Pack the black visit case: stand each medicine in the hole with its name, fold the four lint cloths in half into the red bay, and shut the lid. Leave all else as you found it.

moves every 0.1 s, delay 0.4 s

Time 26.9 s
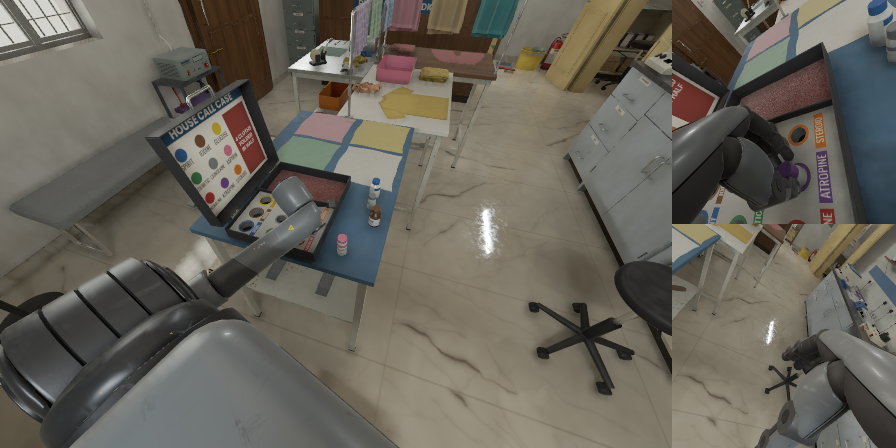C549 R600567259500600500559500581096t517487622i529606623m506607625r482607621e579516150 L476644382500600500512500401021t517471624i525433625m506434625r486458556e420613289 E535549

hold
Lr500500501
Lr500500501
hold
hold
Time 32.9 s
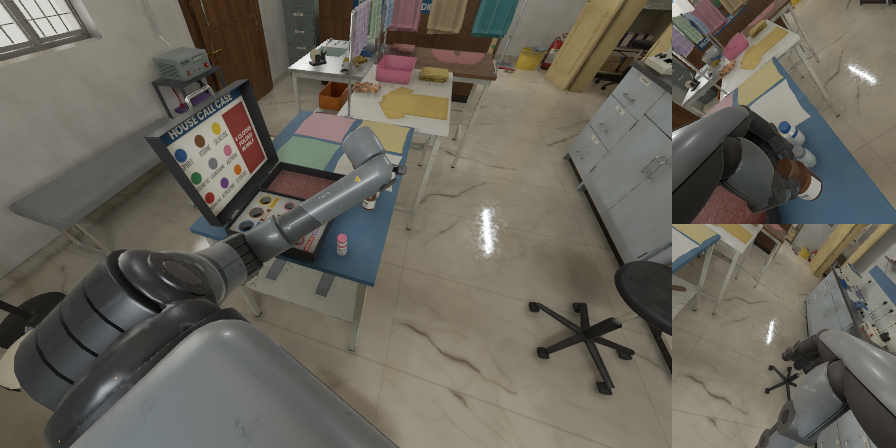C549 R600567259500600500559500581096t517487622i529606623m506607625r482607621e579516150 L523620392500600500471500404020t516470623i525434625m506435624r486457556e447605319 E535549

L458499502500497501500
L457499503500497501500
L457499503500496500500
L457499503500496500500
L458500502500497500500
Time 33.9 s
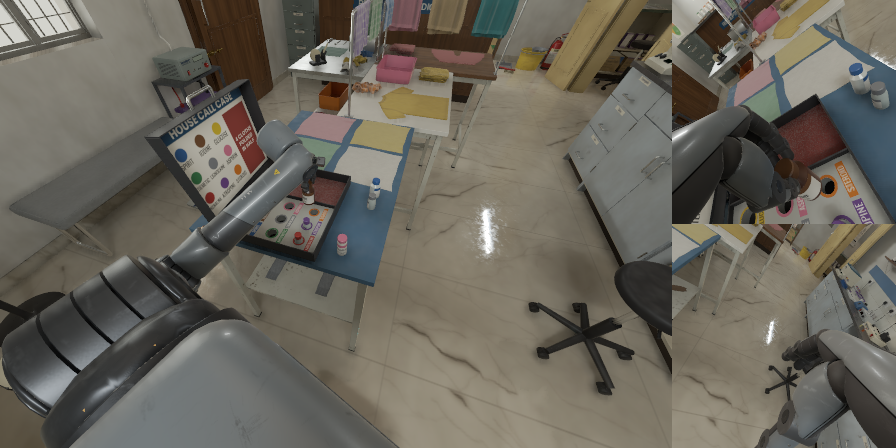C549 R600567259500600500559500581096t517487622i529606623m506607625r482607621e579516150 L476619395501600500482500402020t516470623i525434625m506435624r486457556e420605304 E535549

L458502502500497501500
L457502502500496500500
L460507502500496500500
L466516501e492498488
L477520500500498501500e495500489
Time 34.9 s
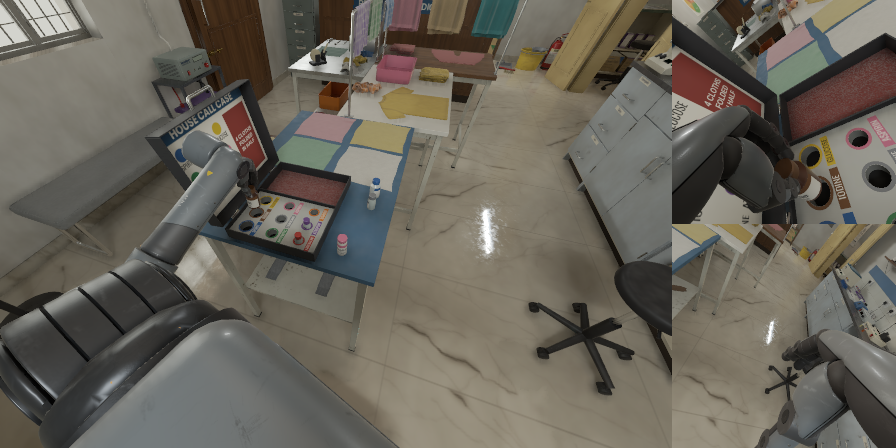C549 R600567259500600500559500581096t517487622i529606623m506607625r482607621e579516150 L433626397500600500494500400020t516470623i525434625m506435624r486457556e408603289 E535549

hold
L502502499
L503504499
L502507499
L500508500
L500509500
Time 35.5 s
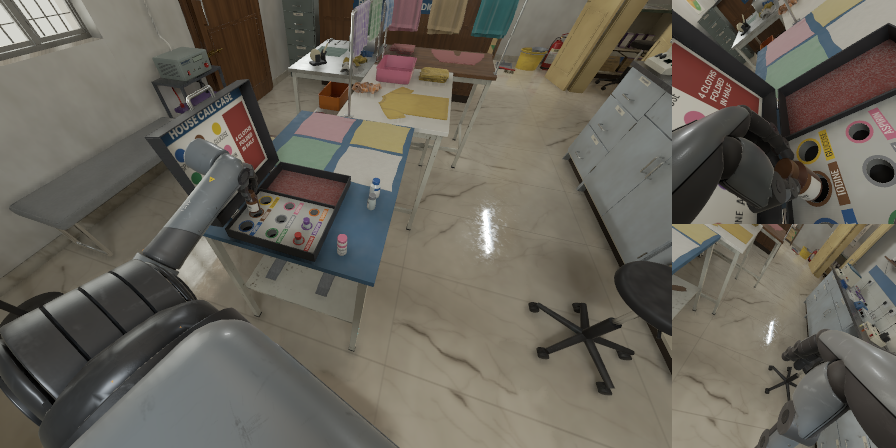C549 R600567259500600500559500581096t517487622i529606623m506607625r482607621e579516150 L432630397500600500494500400020t516470623i525434625m506435624r486457556e408604288 E535549

L500509500
L500510500
L500510499
L500509499
L500508500
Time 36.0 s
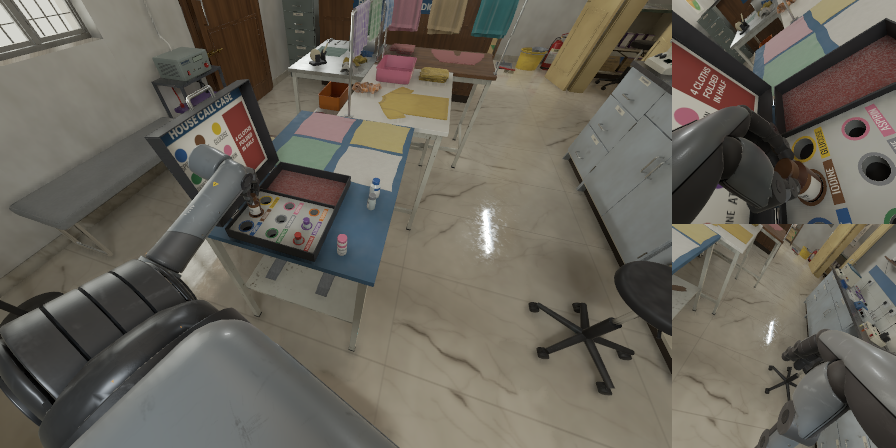C549 R600567259500600500559500581096t517487622i529606623m506607625r482607621e579516150 L433633397500600500494500400020t516470623i525434625m506435624r486457556e409605288 E535549

hold
L500501500
hold
hold
Lt501492498i500504499m500503499
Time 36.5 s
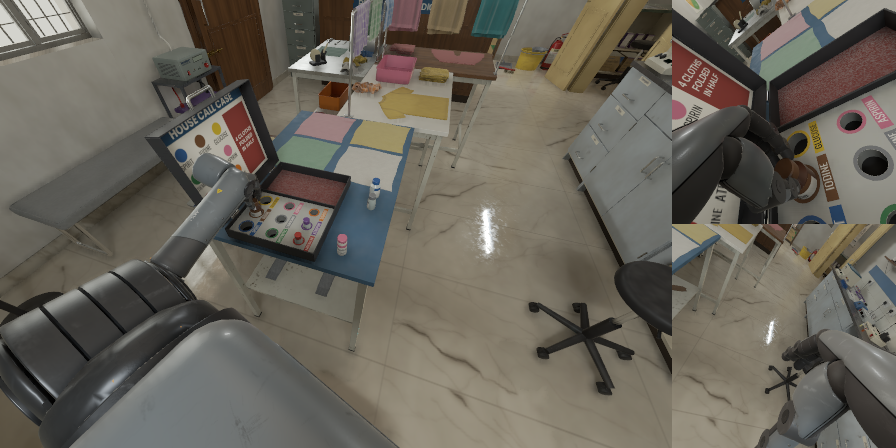C549 R600567259500600500559500581096t517487622i529606623m506607625r482607621e579516150 L433639397500600500494500400020t516470623i525434625m506435624r486457556e410606286 E535549

Lt499500500i500501500m500501500
Lt500501500i500499500m500499500
Lt500501500i500498500m500498500
Lt501501500i500497500m500497500
Lt500502500i500497500m500497500
Lt500509500i501492500m500492500r500501504
Lt500509500r500501505
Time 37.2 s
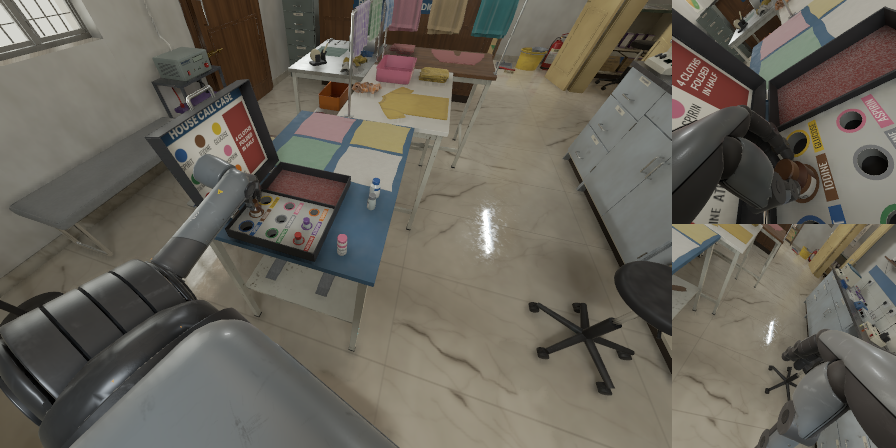C549 R600567259500600500559500581096t517487622i529606623m506607625r482607621e579516150 L433639397500600500494500400022t516472624i525433625m506434625r486457556e410606286 E535549

Lr500501505
Lr500501505
Lr500501505
Lr500501504
hold
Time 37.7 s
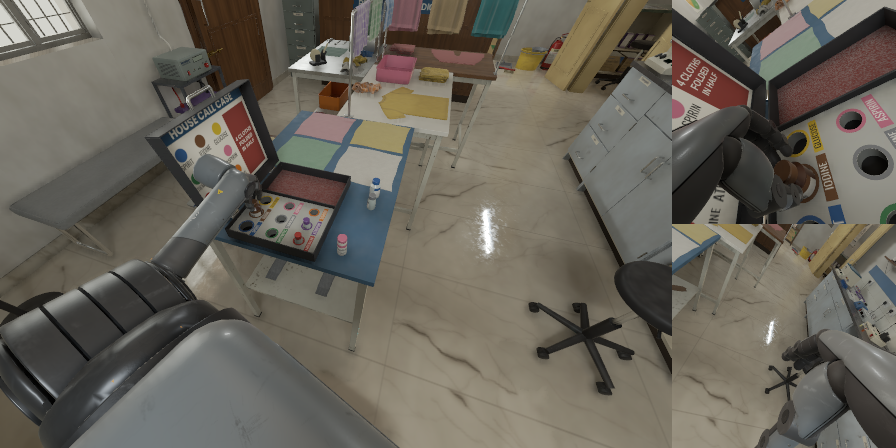C549 R600567259500600500559500581096t517487622i529606623m506607625r482607621e579516150 L433639397500600500494500400037t516479624i526425625m506426625r487458559e410606286 E535549

Lr500500501
hold
hold
L500489500t501503500i500497500m500497500
L502478500
L512473504500501500500m500497500
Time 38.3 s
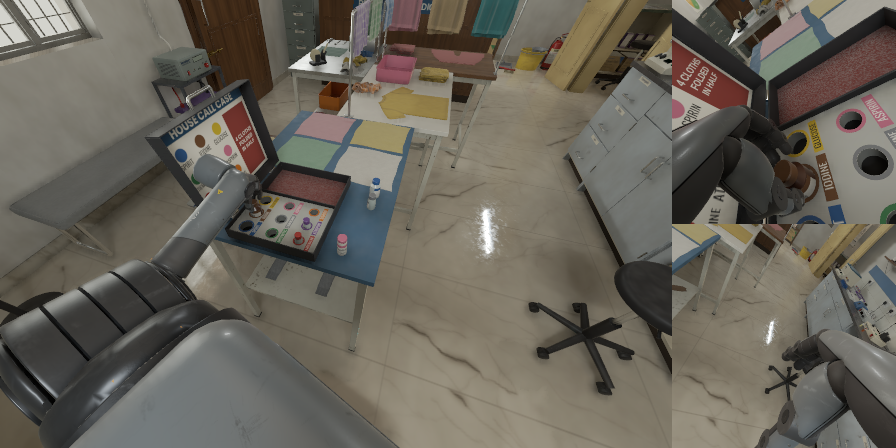C549 R600567259500600500559500581096t517487622i529606623m506607625r482607621e579516150 L433639397500600500494500400042t516482624i526424625m506424625r487460566e410606286 E535549

L524475508500503500500
L534485511500503500500t500501500
L539494513500503500500
L542497514500504500500
L542497514500504500500
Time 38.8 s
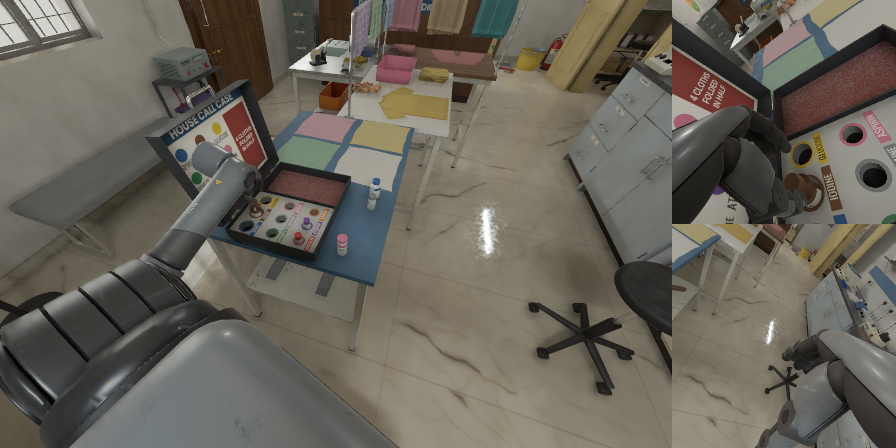C549 R600567259500600500559500581096t517487622i529606623m506607625r482607621e579516151 L437630398500600500493500400047t517485624i526421625m506421625r487460566e409605289 E535549

L541498514500504499500
L541498514500504499500
L542498513500504500500
L542498513501504500500
L542498513501504500500
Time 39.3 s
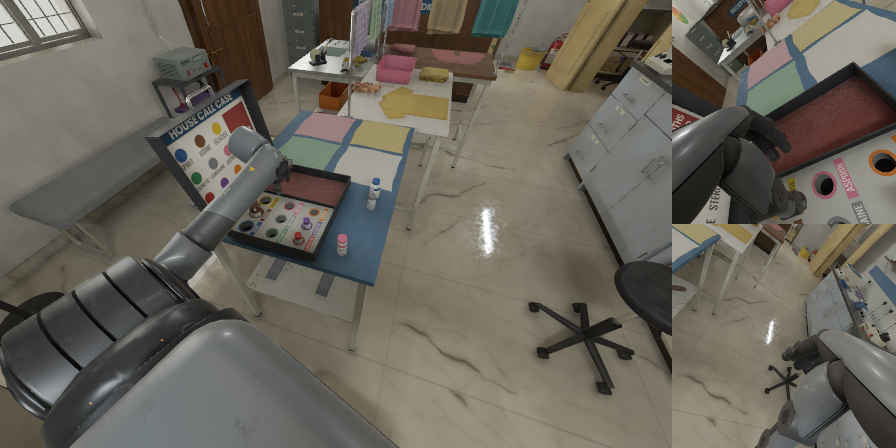C549 R600567259500600500559500581096t517487622i529606623m506607625r482607621e579516150 L459627405500600500486500401048t517485624i526421625m506421625r487460566e417604302 E535549

L542499513500503500500
L542500512500503499500
L542501512501503499500
L542502512501502500500
L542501511501502500500
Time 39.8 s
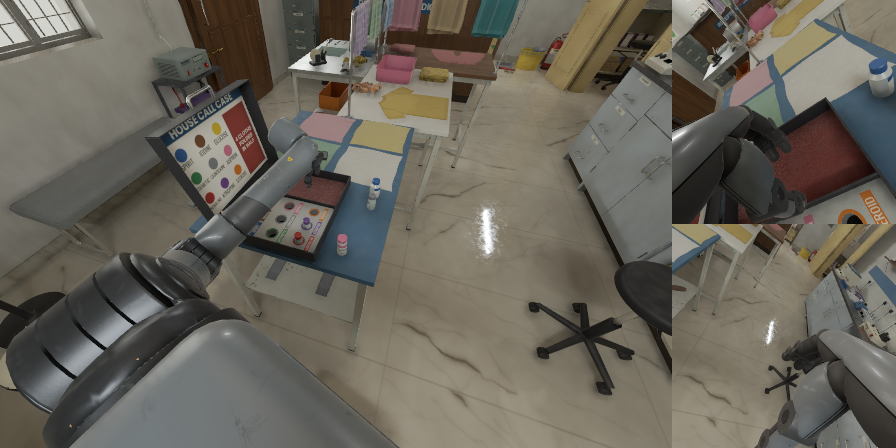C549 R600567259500600500559500581096t517487622i529606623m506607625r482607621e579516150 L482626413499600500479500402048t517485624i526421625m506421625r487460566e430603314 E535549

L542501511500502500500
L542502512500502500500
L542502512501503499500
L542502511501503499500
L542503511501503500500
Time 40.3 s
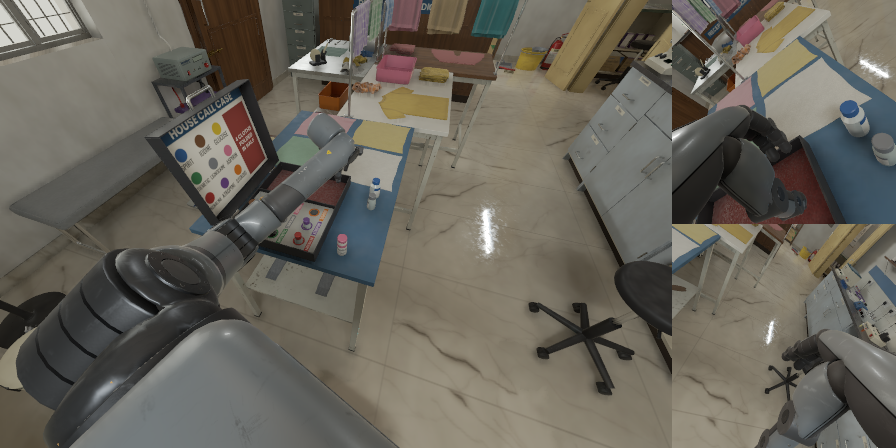C549 R600567259500600500559500581096t517487622i529606623m506607625r482607621e579516150 L506627419500600500474500403048t517485624i526421625m506421625r487460566e446600323 E535549

L539507511501503500500
L528520508
L516532504
L506531502
L501522501
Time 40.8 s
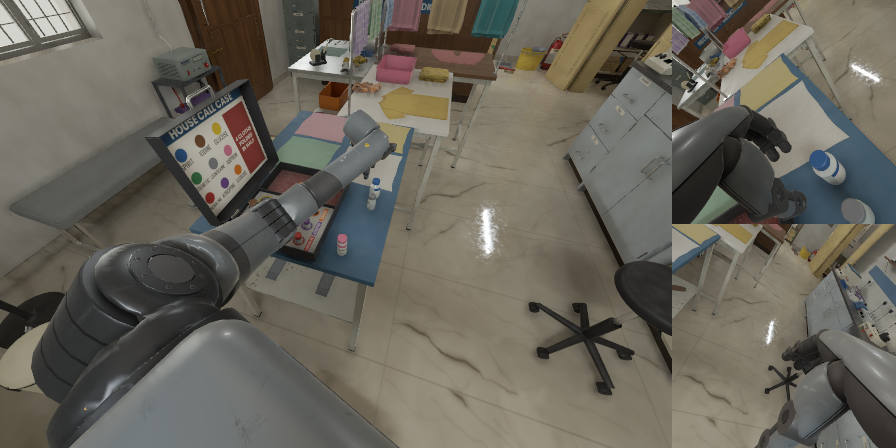C549 R600567259500600500559500581096t517487622i529606623m506607625r482607621e579516150 L529628425500600500469500405048t517485624i526421625m506421625r487460566e466593330 E535549

L499511500
hold
hold
hold
L500500499t500497500i500503500m500503500
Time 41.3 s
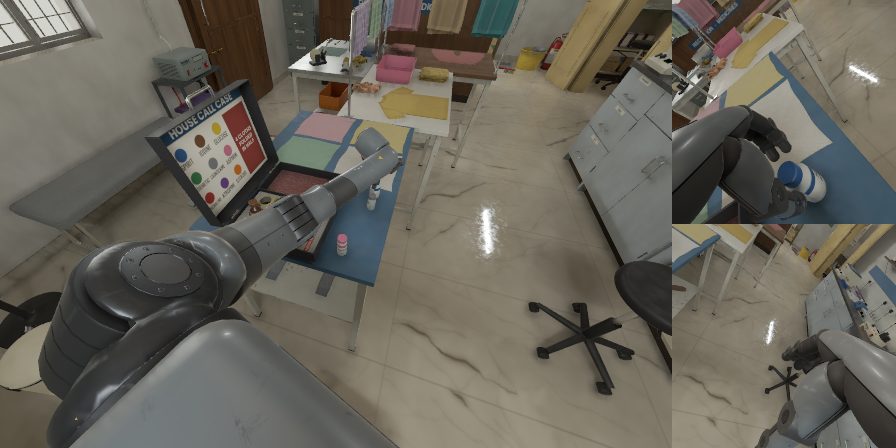C549 R600567259500600500559500581096t517487622i529606623m506607625r482607621e579516150 L536641427500600500468500405048t517485624i526421625m506421625r487460566e477590330 E535549

L500500497t500495500i500505500m500505500
Lt500495500i500505500m500505500
Lt500495500i499505500m500505500
Lt500496500i499505500m500505500
Lt500496500i499506500m500505500
Lt500496500i499506500m500505500
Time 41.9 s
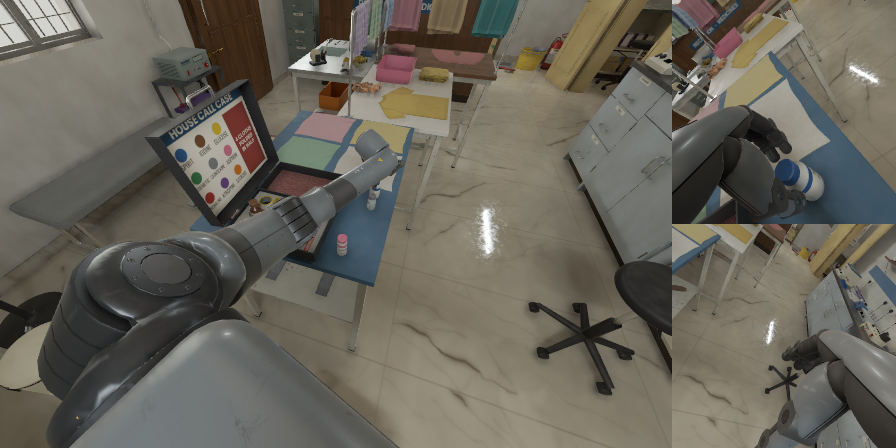C549 R600567259500600500559500581096t517487622i529606623m506607625r482607621e579516150 L536642426500600500468500405044t517483624i526423625m506423625r487460566e476591329 E535549

Lt500496500i499506500m500505500
Lt500495500i499506500m500505500
Lt500495500i499506500m500505500
Lt499500500i500501500m500505500
Lt500497499i500503499m500501499
